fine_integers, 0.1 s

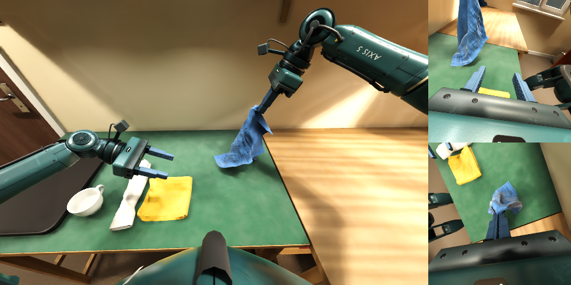R 529 -148 1100, 6 37 -93, 99 -15 1, 2. L 402 139 980, -1 -92 -39, -100 1 -1, 60. Base. Head 0 40. Camera 114 0 1310, 77 0 -64, 0 -100 0
52913,-14834,109964,-21709,-18734,-4250,155,40161,13921,98044,14809,-15069,9929,6031,0,0,0,2,6973

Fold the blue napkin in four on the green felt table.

51510,-14693,113437,-20966,-18850,-4448,232,40172,13931,98019,14814,-15071,9930,6031,-3,26,1,2,6978
